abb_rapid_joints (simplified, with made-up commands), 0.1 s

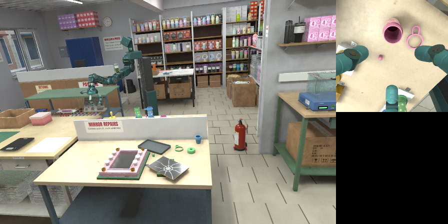R joints -40 72 45 11 -78 165, 567 434 282, 0 0 -100, -55 -83 0, 67, tips 0 -43 152, 36 21 152, -36 21 152. Torso joints 717. Base. Camera 699 2450 827, -37 -86 -35, -90 42 -9
MoveAbsJ [-39.9,71.7,44.9,10.6,-78.1,164.8], v10, fine, tool0;
g_MoveTo 67.3;
Set_thumb [0.0,-42.6,152.3];
Set_index [36.1,20.8,152.4];
Set_middle [-36.1,20.8,152.2];
Set_torso [716.8];
Set_base [0.0,0.0,0.0];

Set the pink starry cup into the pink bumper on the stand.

MoveAbsJ [-40.0,71.7,45.2,10.6,-78.4,164.9], v200, fine, tool0;
g_MoveTo 67.9;
Set_thumb [0.0,-42.8,152.4];
Set_index [36.3,21.1,152.5];
Set_middle [-36.6,20.7,152.2];
Set_torso [693.2];
